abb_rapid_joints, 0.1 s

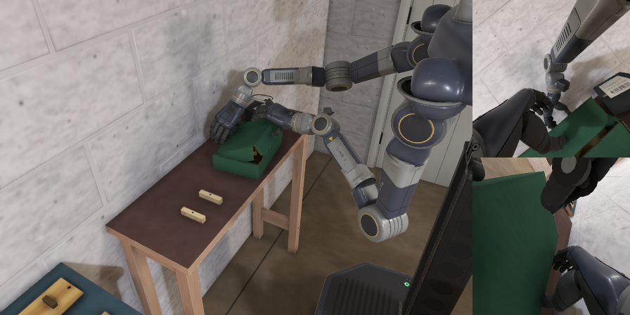R joints 11 63 -56 41 76 -59 -75, 672 -43 51, 31 -4 -95, 12 99 0, 56, tips 13 11 124, 21 82 126, 4 82 126, -12 83 122, -27 85 109. L joints -14 8 -27 105 -38 -42 39, 517 -44 140, 64 -18 -75, -72 20 -67, 58, tips 17 -9 124, 21 -82 125, 4 -82 126, -12 -83 122, -28 -85 109. Torso joints 619. Base. Camera 147 944 767, 36 -73 -58, -91 -42 -4
T_ROB_R: MoveAbsJ [11.1,63.0,-56.2,41.4,76.1,-58.6,-75.2], vmax, fine, tool0;
T_ROB_R: g_MoveTo 55.8;
T_ROB_R: Set_thumb [12.8,11.3,124.2];
T_ROB_R: Set_index [20.9,82.3,125.7];
T_ROB_R: Set_middle [4.3,81.8,125.6];
T_ROB_R: Set_ring [-12.3,82.9,121.7];
T_ROB_R: Set_little [-27.4,84.7,109.2];
T_ROB_L: MoveAbsJ [-13.9,7.7,-27.1,104.9,-37.5,-42.1,38.9], vmax, fine, tool0;
T_ROB_L: g_MoveTo 57.7;
T_ROB_L: Set_thumb [16.9,-9.5,124.4];
T_ROB_L: Set_index [21.4,-82.0,125.3];
T_ROB_L: Set_middle [4.3,-82.3,125.7];
T_ROB_L: Set_ring [-12.3,-82.7,121.8];
T_ROB_L: Set_little [-27.6,-84.6,109.2];
Set_torso [619.5];
Set_base [0.0,0.0,0.0];

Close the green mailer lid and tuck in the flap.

T_ROB_R: MoveAbsJ [11.0,62.9,-56.3,41.5,76.0,-58.6,-75.0], vmax, fine, tool0;
T_ROB_R: g_MoveTo 55.7;
T_ROB_R: Set_thumb [15.0,11.4,124.3];
T_ROB_R: Set_index [21.5,82.1,125.8];
T_ROB_R: Set_middle [4.3,82.0,125.6];
T_ROB_R: Set_ring [-12.3,83.1,121.7];
T_ROB_R: Set_little [-27.3,84.1,109.3];
T_ROB_L: MoveAbsJ [-13.2,9.0,-26.4,102.0,-37.3,-39.9,39.4], vmax, fine, tool0;
T_ROB_L: g_MoveTo 45.3;
T_ROB_L: Set_thumb [14.3,-11.2,123.8];
T_ROB_L: Set_index [21.4,-81.8,125.2];
T_ROB_L: Set_ring [-12.3,-83.3,121.8];
T_ROB_L: Set_little [-27.5,-84.6,109.0];
Set_base [-0.1,0.1,0.0];
